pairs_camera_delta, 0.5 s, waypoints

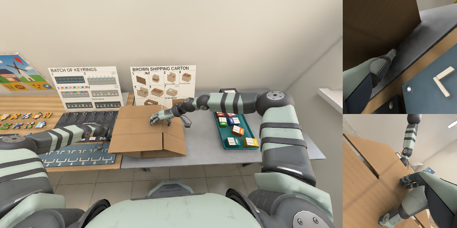R -61 56 633, -34 58 74, -93 -13 -33, 81, tips 13 -10 102, 18 90 104, 3 90 105, -10 90 102. L -275 174 738, 21 59 78, -96 27 5, 25, tips 46 -87 62, 22 -121 81, 4 -129 86, -15 -122 82. Base. Head -4 54. Camera 669, 0 -59 -81

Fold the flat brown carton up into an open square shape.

R: position x=+73 y=-25 z=-24 rotation rx=-2.0 ry=-12.8 rz=+9.3 thumb thumb_x=-1 thumb_y=+0 thumb_z=+2 index index_x=+0 index_y=+0 index_z=+1 middle middle_x=+0 middle_y=-1 middle_z=+1 ring ring_x=+0 ring_y=+0 ring_z=+0 | L: position x=-2 y=-11 z=-13 rotation rx=-1.0 ry=-8.6 rz=+6.8 grip=+1 thumb thumb_x=+0 thumb_y=+0 thumb_z=+0 index index_x=+0 index_y=+0 index_z=+0 middle middle_x=+1 middle_y=-1 middle_z=-3 ring ring_x=+0 ring_y=+2 ring_z=+2 | base forward=+0 left=+0 turn_left=+0.0
